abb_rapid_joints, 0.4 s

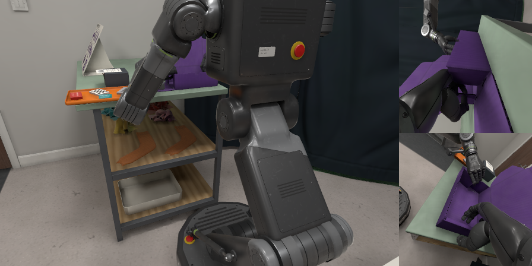R joints 86 35 -90 78 108 -58 -44, 539 -102 880, 0 -5 -100, 16 99 -5, 40, tips 15 19 124, 24 74 126, 6 74 125, -10 40 70, -22 39 60. L joints 23 27 -20 99 69 -43 -83, 565 126 853, 76 -18 -63, -7 94 -34, 0, tips 12 -37 106, 19 -51 107, 7 -46 63, -10 -43 56, -22 -42 51. Torso joints 268. Base. Camera -610 444 1148, 83 -35 -44, -38 -93 2
T_ROB_R: MoveAbsJ [86.1,34.6,-90.0,78.5,107.5,-58.0,-44.3], vmax, fine, tool0;
T_ROB_R: g_MoveTo 39.9;
T_ROB_R: Set_thumb [14.7,19.3,124.4];
T_ROB_R: Set_index [23.7,74.2,125.9];
T_ROB_R: Set_middle [6.4,74.1,125.3];
T_ROB_R: Set_ring [-9.6,39.9,70.0];
T_ROB_R: Set_little [-21.6,39.4,59.8];
T_ROB_L: MoveAbsJ [23.4,27.2,-19.8,99.1,69.1,-42.6,-82.8], vmax, fine, tool0;
T_ROB_L: g_MoveTo 0.0;
T_ROB_L: Set_thumb [12.4,-37.5,106.5];
T_ROB_L: Set_index [19.2,-51.3,107.5];
T_ROB_L: Set_middle [6.7,-45.7,62.6];
T_ROB_L: Set_ring [-10.4,-42.6,55.9];
T_ROB_L: Set_little [-21.9,-41.7,51.2];
Set_torso [267.6];
Set_base [0.0,0.0,0.0];

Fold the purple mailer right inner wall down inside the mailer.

T_ROB_R: MoveAbsJ [91.0,36.4,-88.2,82.9,106.7,-60.7,-35.3], vmax, fine, tool0;
T_ROB_R: g_MoveTo 39.7;
T_ROB_R: Set_thumb [14.8,19.3,124.4];
T_ROB_R: Set_index [23.7,74.3,125.9];
T_ROB_R: Set_middle [6.3,73.9,125.7];
T_ROB_R: Set_ring [-10.0,40.4,68.2];
T_ROB_R: Set_little [-21.4,39.4,59.8];
T_ROB_L: MoveAbsJ [23.3,27.0,-20.0,98.4,69.4,-42.4,-83.5], vmax, fine, tool0;
T_ROB_L: g_MoveTo 0.2;
T_ROB_L: Set_thumb [16.1,-44.1,103.2];
T_ROB_L: Set_index [20.2,-45.4,103.6];
T_ROB_L: Set_middle [6.7,-44.9,63.3];
T_ROB_L: Set_ring [-10.7,-42.9,55.6];
T_ROB_L: Set_little [-21.2,-40.9,50.9];
Set_base [0.1,0.0,0.0];
